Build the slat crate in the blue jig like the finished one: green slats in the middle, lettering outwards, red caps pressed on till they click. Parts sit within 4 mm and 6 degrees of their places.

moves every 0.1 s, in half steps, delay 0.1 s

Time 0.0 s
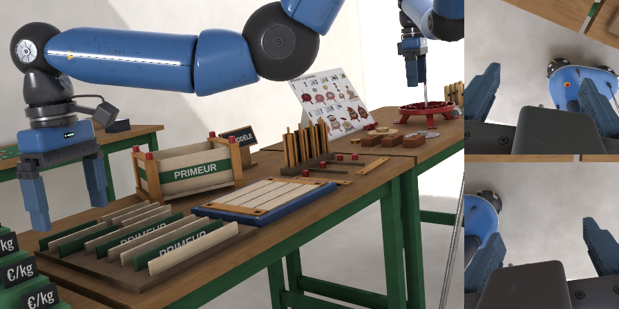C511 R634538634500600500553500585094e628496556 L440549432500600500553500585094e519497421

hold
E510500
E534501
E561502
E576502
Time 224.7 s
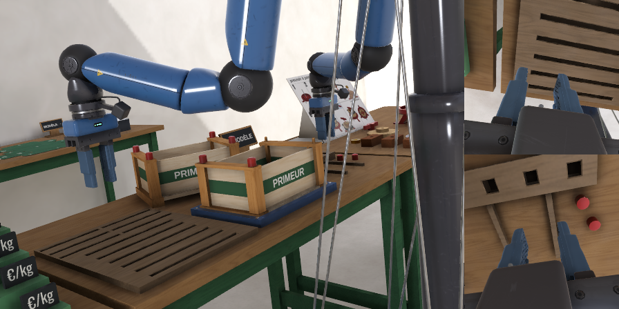C511 R573577671500600500568501573038e592509594 L432554504500600500568500574034e508513487

R540522556
R527512537
R514506517
hold
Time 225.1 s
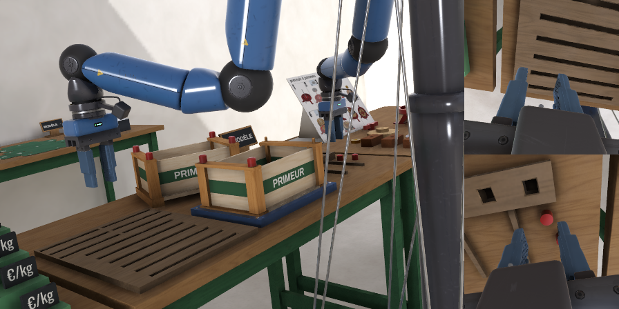C511 R580581680500600500568500574038e593505602 L432554504500600500568500574034e508513487

hold
hold
hold
R504524499
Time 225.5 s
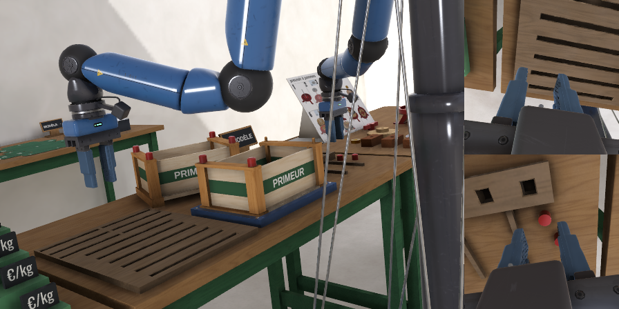C511 R580581679500600500568500573038e593505602 L432554504500600500568500574034e508513487

R509548497500500500495
R510554499
R507550499
R503544500
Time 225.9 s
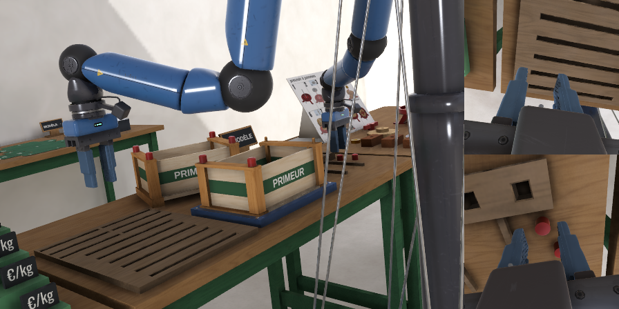C511 R582592679500600500568500573033e593503606 L432554504500600500568500574034e508513487

R501536499
R500518500
hold
hold
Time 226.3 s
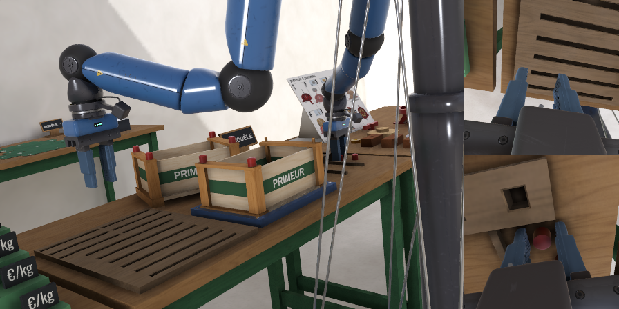C511 R582597679500600500568500573033e592501609 L432554504500600500568500574034e508513487

R501500499500500500467
R500500500
hold
hold
hold
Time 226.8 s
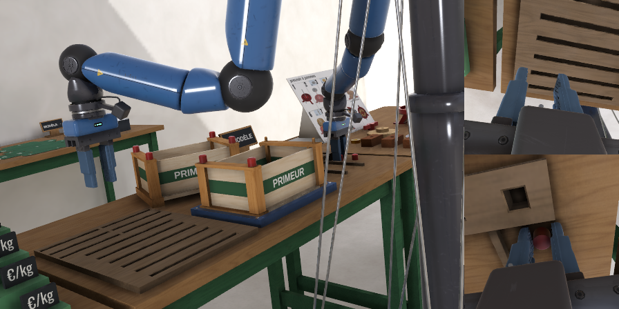C511 R582597679500600500568500573019e592501609 L432554504500600500568500574034e508513487

hold
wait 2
R497482497
R492462491
R474448475
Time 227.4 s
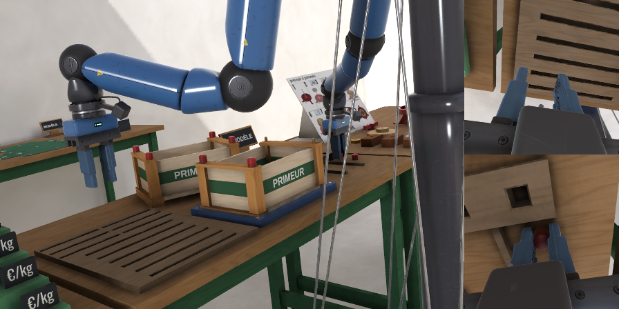C511 R581593678500600500568500573019e592503605 L432554504500600500568500574034e508513487

R459438459
R450432451
R445428448
R442428448
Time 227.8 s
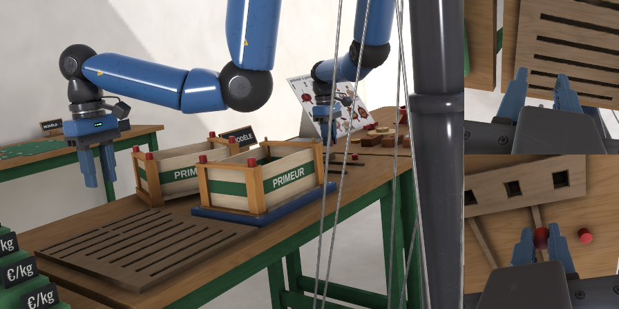C511 R570578668500600501568499573019e591509591 L432554504500600500568500574034e508513487

R442428448
R442432445
R439436442
R434446439
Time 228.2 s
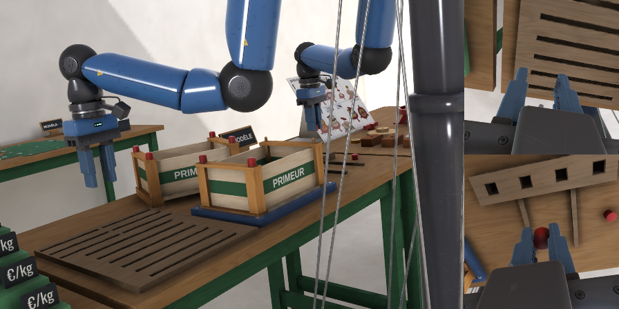C511 R557563656500600501568499573019e589512583 L432554504500600500568500574034e508513487

R429456435
R425470430
R424482429
R423496427
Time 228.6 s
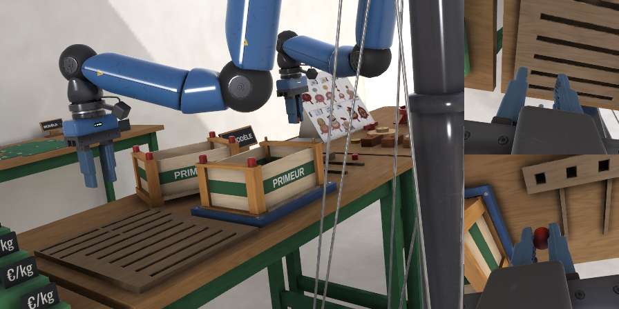C511 R541555641500600501568499573019e587513578 L432554504500600500568500574034e508513487

R423506427
R425510433
R432510437
R447508451
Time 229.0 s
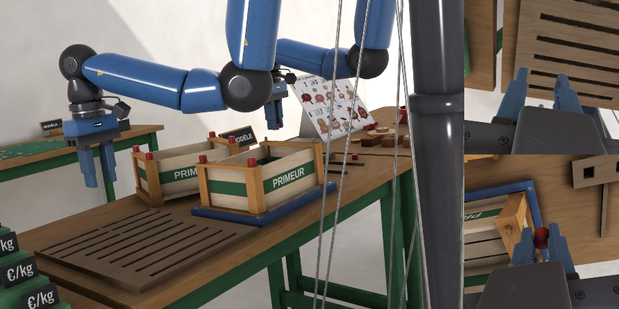C511 R525557626500600501568499573019e584513574 L432554504500600500568500574034e508513487

R464506468
R483504485
R496500496
R500500500
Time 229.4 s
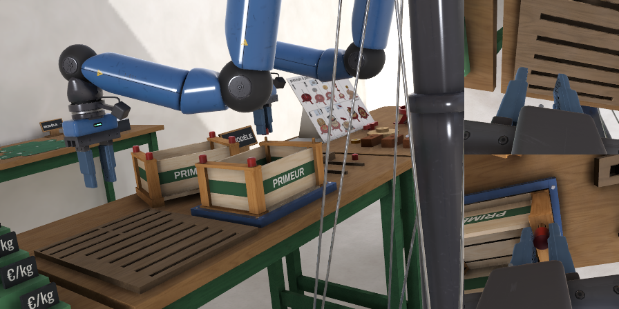C511 R520558621500600500568500573019e583512574 L432554504500600500568500574034e508513487

hold
hold
R500506500
R500512500
R501514499
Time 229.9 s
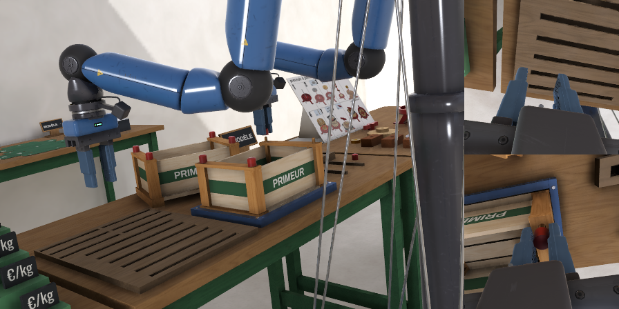C511 R520559622500600500568500573019e583513574 L432554504500600500568500574034e508513487

R501514499
R500514500
R500514500
R500514500
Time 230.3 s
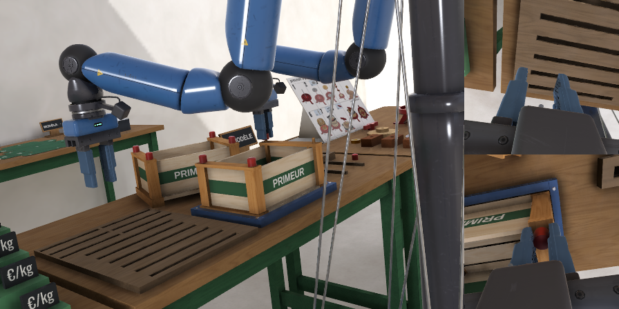C511 R520562621500600500568500573019e583513573 L432554504500600500568500574034e508513487

R500514500
R500520500
R500524500
R501524501
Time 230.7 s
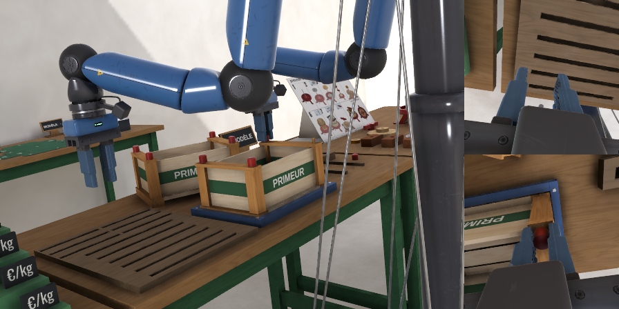C511 R520563621500600501568500573019e583512573 L432554503500600500568500574034e508513487

R500524500
hold
hold
R501512499
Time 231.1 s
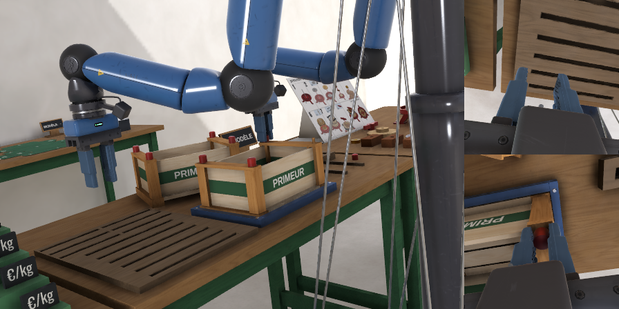C511 R520563622500600501568500573019e583512573 L432554503500600500568500574034e508513487

R503502500497500500519
R500500500
hold
hold
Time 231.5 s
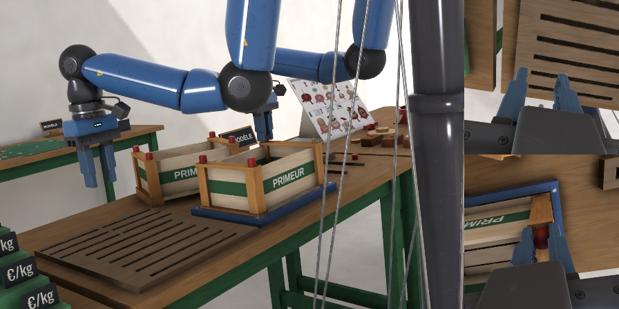C511 R520563622500600500568500573029e583513573 L432554504500600500568500574034e508513487

R501498499
hold
R500494500
R499474501
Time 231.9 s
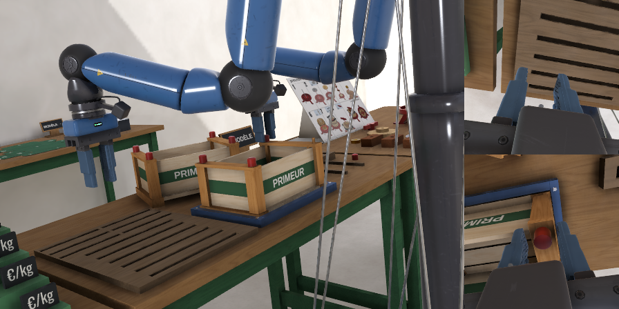C511 R520563621500600500568500573038e583513573 L432554504500600500568500574034e508513487

R504454504
R525448518
R547454535
R569474553
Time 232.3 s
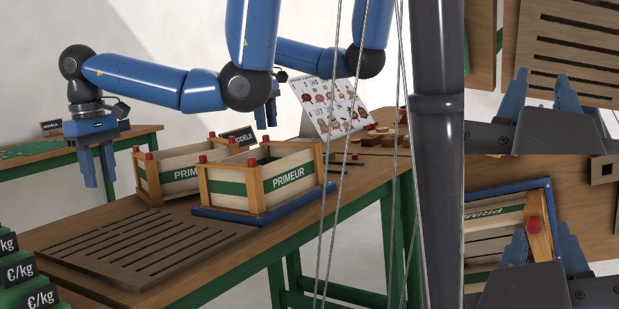C511 R525552626500600500568501573038e584513575 L432554504500600500568500574034e508513487

R585492563
R587502566
R586506567
R586514567
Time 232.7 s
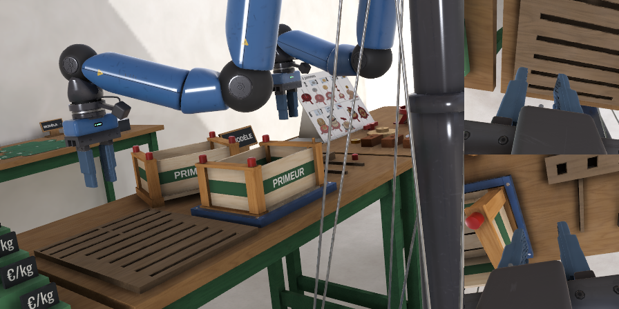C511 R544552640499600499568501573038e588513577 L432554504500600500568500574034e508513487

R586522567
R586530564
R582538563
R581548561
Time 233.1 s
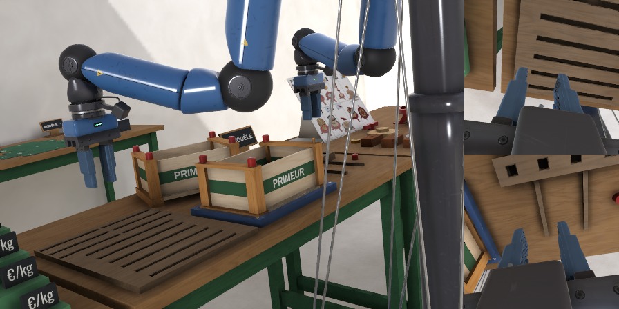C511 R563558654499600499568501573038e591512581 L432554504500600500568500574034e508513487

R576554560
R575558558
R574560557
R571558554
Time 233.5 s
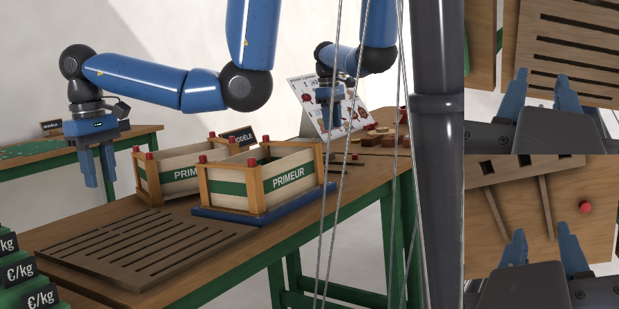C511 R580571667499600499568501573038e594510589 L432554504500600500568500574034e508513487

R565552551
R550540541
R533528526
R515514513
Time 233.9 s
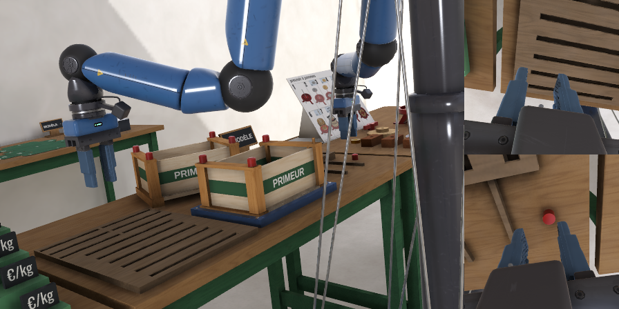C511 R591580676499600499568501573038e597507598 L432554504500600500568500574034e508513487

hold
hold
hold
R500500500
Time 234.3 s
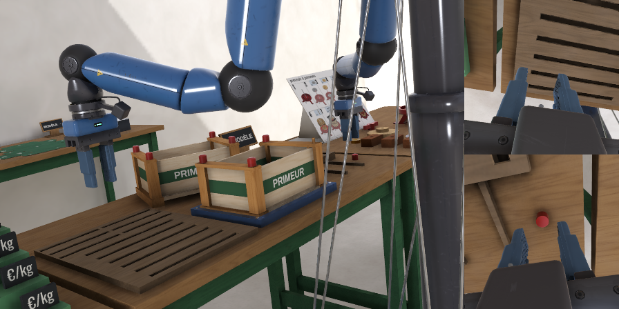C511 R592581676500600500568500573038e597507598 L432554504500600500568500574034e508513487

R503514500
R506536494
R506550492501500499495
R506552492
